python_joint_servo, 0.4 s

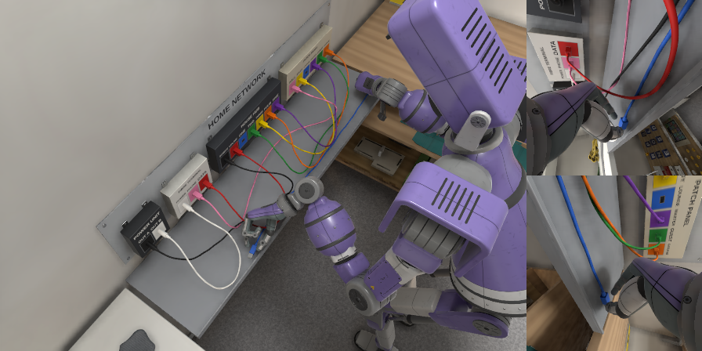R joints 20 26 4 118 -17 -72 -11, 451 -433 26, 3 -75 -66, 100 4 0, 7, tips 15 31 124, 15 63 125, 6 43 74, -10 40 66. L joints 31 11 -20 117 -45 -97 2, 438 291 26, -16 74 -66, -98 -21 0, 8, tips 15 -31 124, 15 -64 126, 6 -44 74, -10 -40 66. Torso joints 410. Base. Camera 102 661 1077, 35 -45 -82, -82 -58 -3
right.servo_j([0.357, 0.461, 0.073, 2.068, -0.288, -1.250, -0.185])
right.gripper.move(0.007)
right.move_thumb(0.015, 0.031, 0.124)
right.move_index(0.015, 0.063, 0.125)
right.move_middle(0.006, 0.043, 0.074)
right.move_ring(-0.010, 0.040, 0.066)
left.servo_j([0.548, 0.194, -0.341, 2.037, -0.789, -1.697, 0.032])
left.gripper.move(0.008)
left.move_thumb(0.015, -0.031, 0.124)
left.move_index(0.015, -0.064, 0.126)
left.move_middle(0.006, -0.044, 0.074)
left.move_ring(-0.010, -0.040, 0.066)
torso.move(0.410)
base.move(0.000, 0.000, 0.000)

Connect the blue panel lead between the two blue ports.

right.servo_j([0.345, 0.451, 0.067, 2.037, -0.307, -1.209, -0.167])
right.move_index(0.015, 0.064, 0.125)
right.move_middle(0.006, 0.043, 0.073)
left.servo_j([0.542, 0.191, -0.341, 1.995, -0.790, -1.663, 0.066])
left.move_thumb(0.015, -0.031, 0.125)
left.move_index(0.016, -0.064, 0.125)
